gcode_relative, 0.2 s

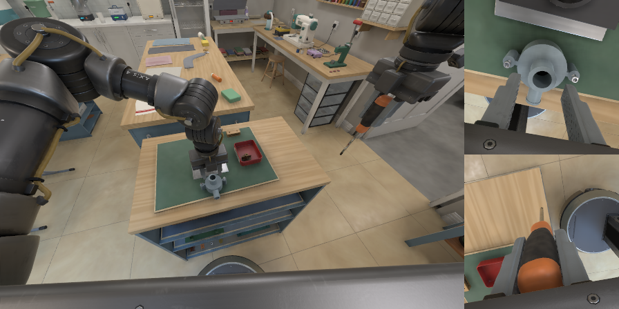R 439 -371 329, 0 -2 -100, -97 -23 0, 29. L 434 56 102, 0 0 -100, 24 -97 0, 44. Base. Head -2 50. Camera 127 -4 568, 65 -3 -76, -4 -100 0

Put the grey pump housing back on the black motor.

T1 G91 G1 X0.0 Y0.0 Z0.0 A0.0 B0.0 C0.0 S0.1
T2 G91 G1 X0.5 Y-0.4 Z-19.4
